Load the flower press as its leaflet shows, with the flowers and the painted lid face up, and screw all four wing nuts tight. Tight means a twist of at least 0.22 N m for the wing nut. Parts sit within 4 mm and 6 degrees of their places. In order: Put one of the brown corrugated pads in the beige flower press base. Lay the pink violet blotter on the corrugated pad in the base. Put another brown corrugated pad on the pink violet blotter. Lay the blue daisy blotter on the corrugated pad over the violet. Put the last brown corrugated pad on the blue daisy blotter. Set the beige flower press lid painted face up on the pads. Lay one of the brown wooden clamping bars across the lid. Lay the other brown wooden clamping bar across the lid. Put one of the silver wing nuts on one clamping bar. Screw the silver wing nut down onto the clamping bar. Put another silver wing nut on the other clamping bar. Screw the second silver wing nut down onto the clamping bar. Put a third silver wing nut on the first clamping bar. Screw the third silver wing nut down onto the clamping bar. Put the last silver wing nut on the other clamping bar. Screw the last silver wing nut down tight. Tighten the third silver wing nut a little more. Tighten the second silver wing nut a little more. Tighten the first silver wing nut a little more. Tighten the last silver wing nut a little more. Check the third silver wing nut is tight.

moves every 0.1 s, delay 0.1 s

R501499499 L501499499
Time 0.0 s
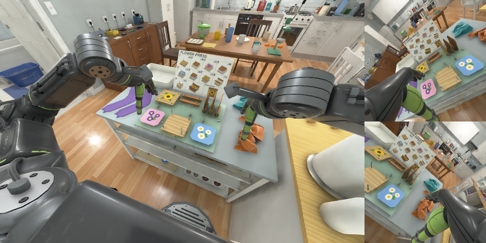C549 R552581315500600500532500595096t515488623i521606624m504606625r487607622l472604602e616547264 L468578339500600500466500406096t515512623i521394624m504394625r487393622l472396602e393566305 E519549

B501503500
L500499498 B505511498
R499499499 L499499499 B511521497
B516532495
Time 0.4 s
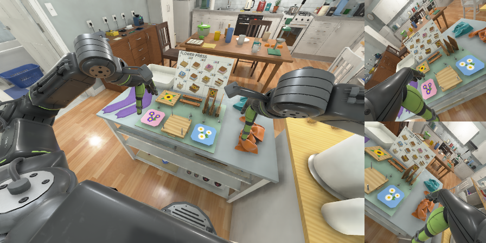C549 R552581316499600500532500595096t515488623i521606624m504606625r487607622l472604602e615547265 L468578339499600500466500406096t515512623i521394624m504394625r487393622l472396602e392566305 E519549

B520541494
B524548493
B526553492
B527556491
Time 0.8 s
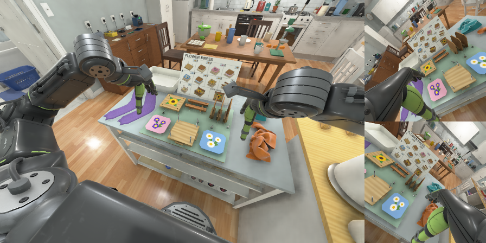C549 R552581316500600500532500595096t515488623i521606624m504606625r487607622l472604602e618547263 L468579339500600500466500406096t515512623i521394624m504394625r487393622l472396602e394566303 E519549

B528557491
B528555492
B526552492
B524548493
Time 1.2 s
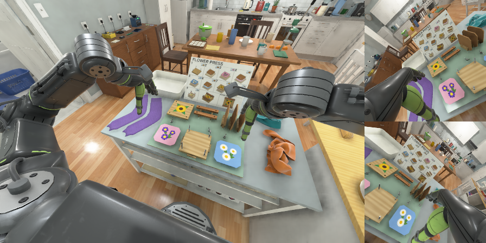C549 R552581315500600499532501595096t515488623i521606624m504606625r487607622l472604602e619547262 L468579339500600500466500406096t515512623i521394624m504394625r487393622l472396602e395566302 E519549

B520540494
B515532495
B510522497
B505511499
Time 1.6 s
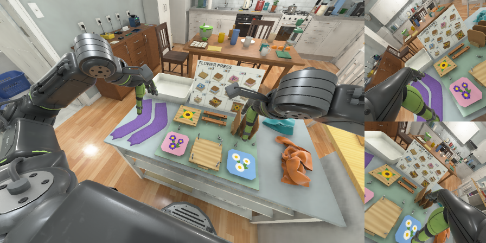C549 R553581314500600499532501595096t515488623i521606624m504606625r487607622l472604602e618547262 L469579338500600499466500406096t515512623i521394624m504394625r487393622l472396602e395565304 E519549

hold
hold
hold
hold
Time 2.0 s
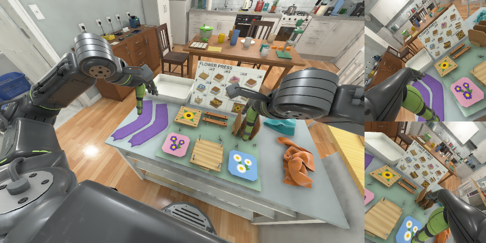C549 R553581315499600500532500595096t515488623i521606624m504606625r487607622l472604602e616547264 L468578339500600500466500406096t515512623i521394624m504394625r487393622l472396602e393566306 E519549

hold
hold
hold
hold
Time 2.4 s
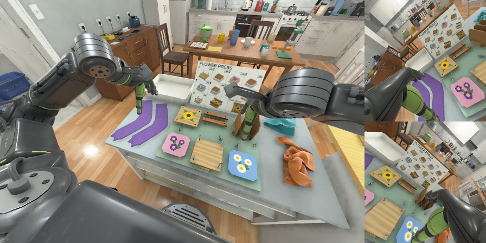C549 R552581315500600499532501595096t515488623i521606624m504606625r487607622l472604602e616547264 L468579339500600500466500406096t515512623i521394624m504394625r487393622l472396602e393566305 E519549

hold
R501502499 L501501499
R500508499e500509500 L500508499e500509500
R500517499e500518500 L500517499e501519501
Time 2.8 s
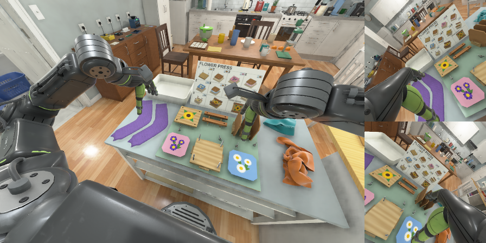C549 R552582315500600500532500595096t515488623i521606624m504606625r487607622l472604602e616547265 L468579339500600500466500406096t515512623i521394624m504394625r487393622l472396602e393565305 E519549

R500523498e500524500 L500523498e500524500
R500526498e500526500 L501525498e499524499
R501526499e500526500 L501526499e499524499
R501523499e500524500 L501523499e500524500
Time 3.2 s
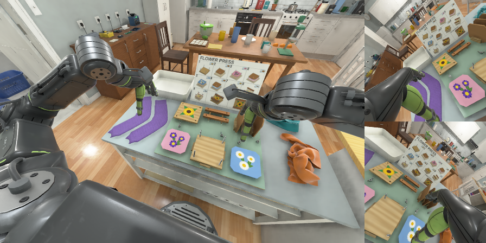C549 R552583315500600500532501595096t515488623i521606624m504606625r487607622l472604602e616546265 L468580339500600500466500406096t515512623i521394624m504394625r487393622l472396602e392564305 E519549

R501519499e500521500 L500519499e501522501
R500513499e499517500 L500512499e503520503
L501504499
hold
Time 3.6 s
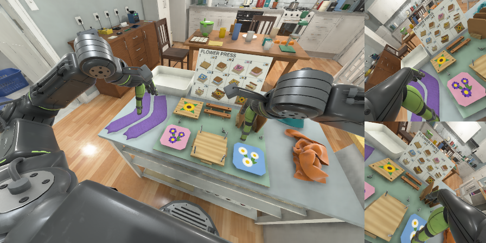C549 R552581315500600500532501595096t515488623i521606624m504606625r487607622l472604602e616546265 L468578339500600500466500406096t515512623i521394624m504394625r487393622l472396602e393565305 E519549

hold
hold
hold
E497500
E479497
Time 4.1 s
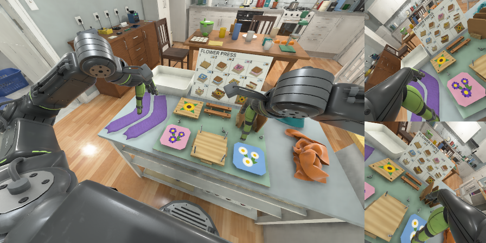C549 R552581315500600500532501595096t515488623i521606624m504606625r487607622l472604602e616547265 L468578339500600500466500406096t515512623i521394624m504394625r487393622l472396602e393566305 E519549

E452492
E430489
E428488
E448492
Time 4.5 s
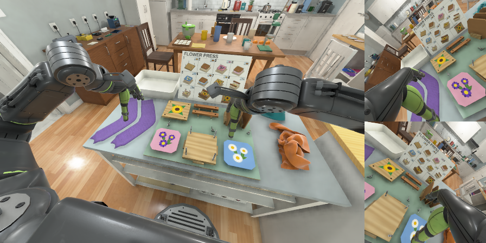C548 R538582322500600500517501599096t515488623i521606624m504606625r487607622l472604602e609547282 L451579333500600500481500402096t515512623i521394624m504394625r487393622l472396602e383566288 E510547

hold
hold
hold
hold
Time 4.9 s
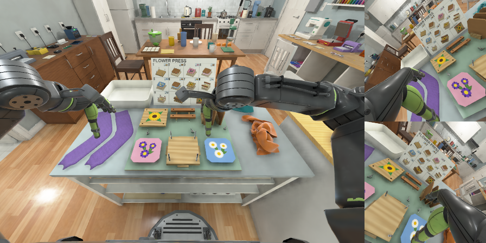C546 R521583327500600499499501600096t515488623i521606624m504606625r487607622l472604602e598548300 L434580322500600500499500400096t515512623i521394624m504394625r487393622l472396602e374567265 E500546

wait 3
Rr500499500
Ri501500500m501500500r500482501l500495503
Ri502500500r501452490l503467506
Ri502500500m502500500r502438461l507440489
Rr502456449l507443460
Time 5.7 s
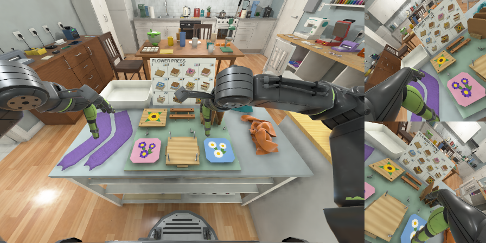C546 R521583327500600499499501600096t515488623i522605624m505606625r488584622l473594607e598548301 L433580322500600500499500400096t515512623i521394624m504394625r487393622l472396602e374567265 E500546

Rl502471455
Rr501498481
Rl501501489
Rt500504501i501494501m500495500r500500495l501500495
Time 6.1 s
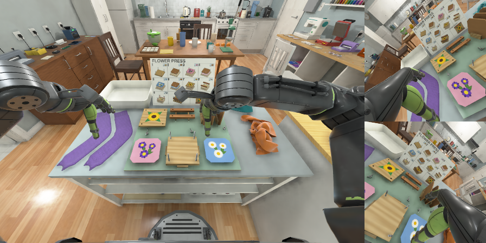C546 R521583327500600499499501600096t515488623i523606624m506606625r490540569l478540563e598548301 L433580322500600500499500400096t515512623i521394624m504394625r487393622l472396602e374567265 E500546

R503501504500505500500t500512501i501485501m500488500 L502505501500500497500
R504503511501510501500i500486501m500488500 L503513503500500492500
R504505519502516501500t500513500i500489500m500488500e492499505 L504521505500500488500
R505506524502521501500t500512500i500489500m500488500e490489505 L505527506501499486500
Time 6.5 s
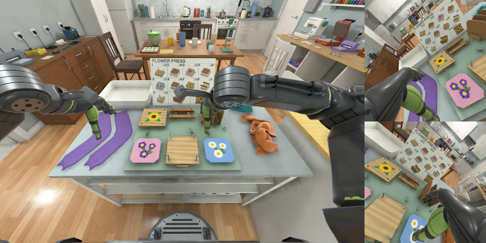C546 R521583330499600500506500600081t515498624i524592626m506596625r490540566l479539560e597548301 L434583323505600499499499400096t515512623i521394624m504394625r487393622l472396602e373568262 E500546

R507507531502527502500t500514500i500489500m500488500e485482506 L506529507501499485500
R509508536502531503500t500513500i500489500m500488500e480482507 L506526507501500485500
R510510541503535502500t500511500i500488500m500488500e475483509 L505521506501500488500
R510511544504537502500t500510500i500488500m500488500e467486511 L504515504500499492500
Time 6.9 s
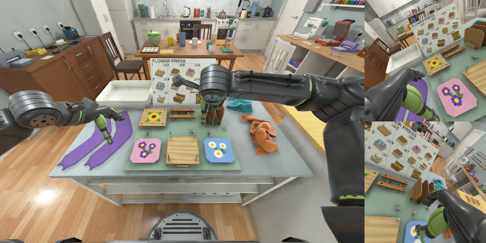C546 R524587346497600503549499587049t515515624i524578626m506580625r490540566l479539559e587541305 L438596326529596499500500400096t515512623i521394624m504394625r487393622l472396602e369568250 E500546

R510511545504538502500t500509500i500494500m500489500e462489512 L502507502500499495500
R510511545503539503500t500508500i500495500m500495500e459497512
R510509542504536503500t500503500m500496500e459507512
R509509537503532502500t500503500e459514510
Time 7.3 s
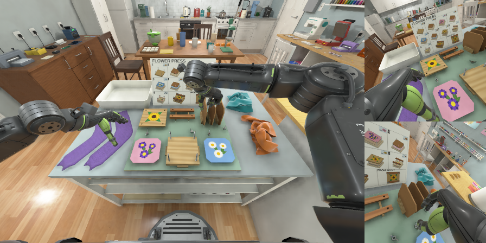C546 R528592363497600509586498552029t515524624i524569626m506568625r490540566l479539559e575538309 L439599327535594500500499400096t515512623i521394624m504394625r487393622l472396602e369567248 E500546

R507508530502527501500t500505499i499496499m500496499
R506507524502522501500t500501500i500500499m500499500
R504505518502516501500
R504503512502511501500i500502500m500501500
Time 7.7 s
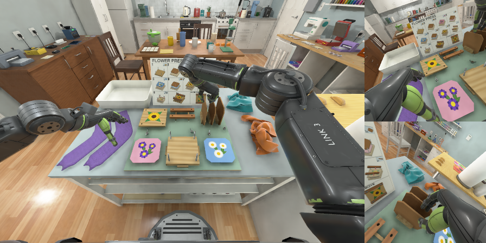C546 R531596379499599513600500509022t515528624i523565625m506565625r490540566l479539559e555545312 L439599327535594500500499400096t515512623i521394624m504394625r487393622l472396602e369567248 E500546

R503501505501506500500
hold
hold
hold
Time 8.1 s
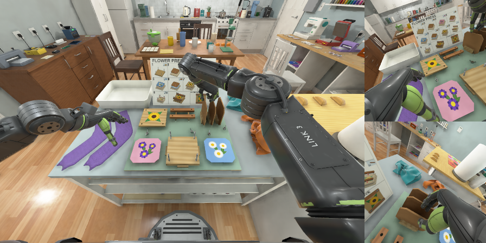C546 R531596382500599514600500501024t515527624i523567625m506566625r490540566l479539559e551547312 L439599327535594500500500400096t515512623i521394624m504394625r487393622l472396602e369567248 E500546

hold
hold
L502498498
hold
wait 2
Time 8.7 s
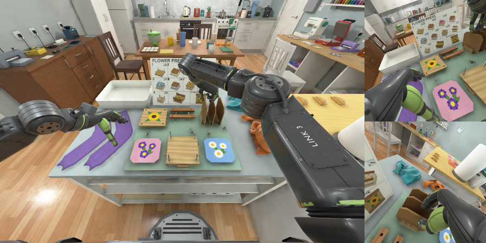C546 R531597382500599514600500502024t515527624i523567625m506566625r490540566l479539559e551547312 L439598326535594500500500400096t515512623i521394624m504394625r487393622l472396602e369567248 E500546

R500505498501500501500
R499511497
R499515497
R500514498
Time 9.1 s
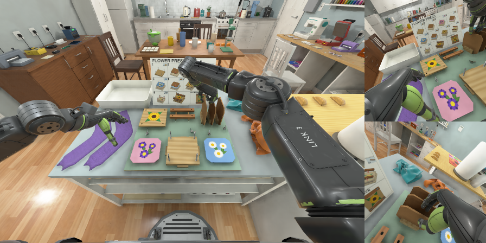C546 R531600381499599515600500502024t515527624i523567625m506566625r490540566l479539559e552548312 L439598326535594500500500400096t515512623i521394624m504394625r487393622l472396602e369567248 E500546

R500514498
R501512498t500505500i500497500m500496500
R501507499
Rt500505500i500497500m500496500
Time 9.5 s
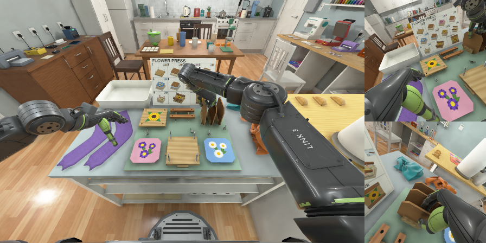C546 R530606381499599515600501502019t515530624i523565625m506563625r490540566l479539559e552552313 L439598326535594500500500400096t515512623i521394624m504394625r487393622l472396602e369567248 E500546

Rt500505500i500497500m500496500
Rt500504500i500497500m500496500
Rt500504500i500496500m500496500
Rt500504500i500496500m500496500
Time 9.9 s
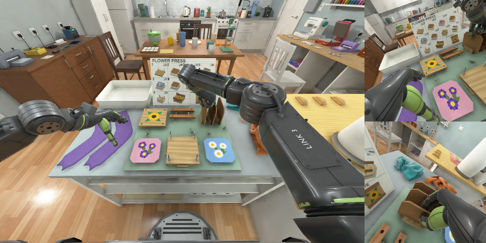C546 R530606381499599515600501502011t515535624i523561625m506559625r490540566l479539559e552552313 L439598326535594500500500400096t515512623i521394624m504394625r487393622l472396602e369567248 E500546

Rt500504500i500496500m500496500
Rt500505500i500496500m500495500
Rt500503500i500496500m500498500
Rt500500499i500496501m500501500
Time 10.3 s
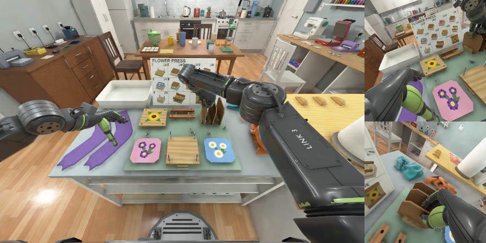C546 R530606381499599515600501502003t515538625i523556625m506555626r490540566l479539559e552552313 L439598326535594500500500400096t515512623i521394624m504394625r487393622l472396602e369567248 E500546

Ri500496500
Rt500507498i500499499m500497499
Rt501513497i499498498m500494498r500500498l500500498
Rt501518494i499495497m500492496r500500497
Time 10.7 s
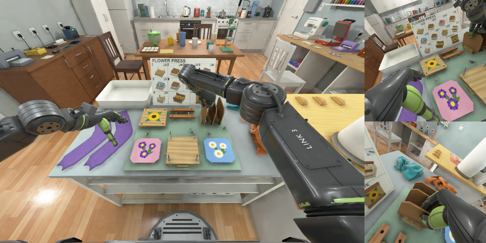C546 R530606381499599515600501502002t515538624i524555626m506555626r490540566l479539559e552552313 L439598326535594500500499400096t515512623i521394624m504394625r487393622l472396602e369567248 E500546

Ri498493497r500500497l501500497
R501497498t501515495m499492496r500500497
R501485499t501514495r500500497l501501498
R502472499r500500497l501501498
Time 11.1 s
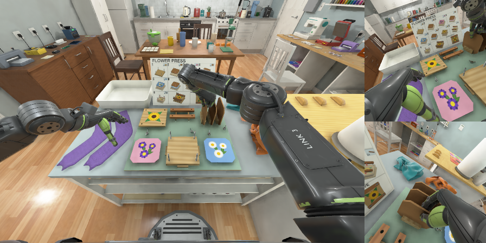C546 R530605381499599515600501502000t515540624i523556625m506555625r490540562l479539556e552552313 L439598326535594500500500400096t515512623i521394624m504394625r487393622l472396602e369567248 E500546

R501464496500500503500e505479498
R500465493500500507500r500501497l500500498e513478497
R500476488500500514500e528484497
R500490483500500521500r500501497l500500498
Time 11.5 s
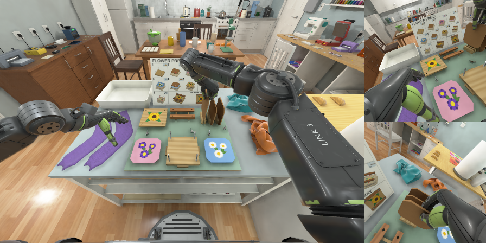C546 R530591378489598515599511502000t515540624i523556625m506555625r490541558l479540553e560543312 L439599326535594500500500400096t515512623i521394624m504394625r487393622l472396602e369567248 E500546

R500496479500500527500
R499497477499499530500
R498497476499499530500m500492496r500501499l500501499
R496498475499500530500
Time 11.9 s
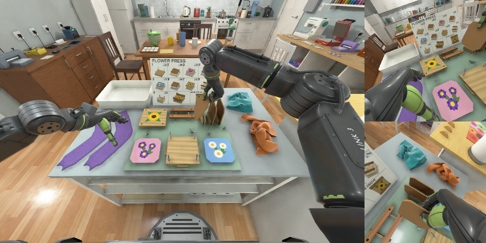C546 R527589369450586514587550502000t515540624i523556625m506555625r490541557l479541552e582546308 L439598326535594500500500400096t515512623i521394624m504394625r487393622l472396602e369567248 E500546

R493503469499500528500e545520482
R491508461500500525500r499501499l500501499
R489513455500500522500
R487516453499499519500
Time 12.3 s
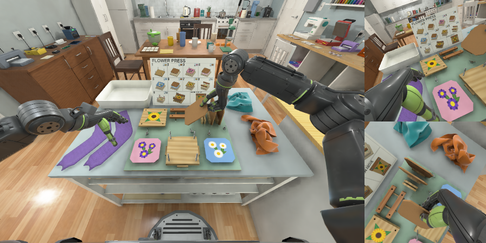C546 R522591354423562514563578502000t515540624i523556625m507555625r490542556l478542551e601555299 L439598326535594500500499400096t515512623i521394624m504394625r487393622l472396602e369567248 E500546

R486517452499499518500
R486517452500499519500
R487516453500500518500
R488516458499500516500e521518474
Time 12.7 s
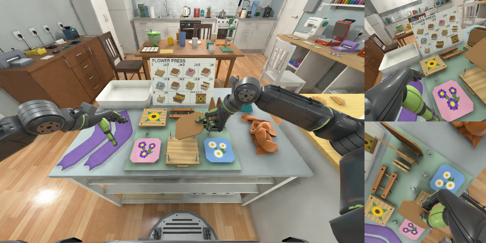C546 R516597334409540514541591502000t515540624i523556625m507555625r490542556l478542551e613566287 L439598327535594500500500400096t515512623i521394624m504394625r487393622l472396602e369567248 E500546

R492518470499499511500e512513482
R496518484500499506500e507509489
R498511493e503506495
hold
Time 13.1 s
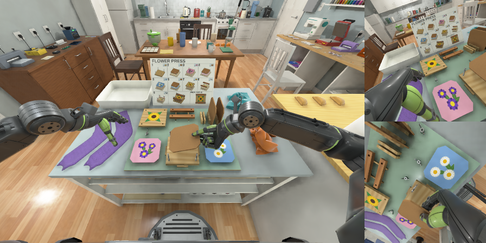C546 R513604326405530513530595501000t515540624i523556625m507555625r490542556l478542551e617570282 L439599327535594500500499400096t515512623i521394624m504394625r487393622l472396602e369567248 E500546

R500500499
hold
hold
hold
R499503500499499501500
